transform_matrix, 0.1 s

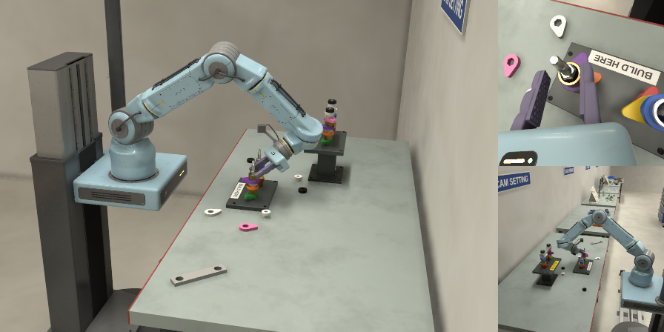R 491 -121 104, -74 -43 -52, -51 86 0, 36. Base. Camera 790 -1773 783, -17 91 -37, 98 20 2
matrix: -0.444 -0.505 -0.740 0.491 -0.263 0.863 -0.431 -0.121 0.856 0.003 -0.516 0.104; gripper: 0.036
base: 0.000 0.000 0.000

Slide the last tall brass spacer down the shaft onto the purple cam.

matrix: -0.446 -0.506 -0.738 0.489 -0.263 0.862 -0.432 -0.118 0.855 0.002 -0.518 0.130
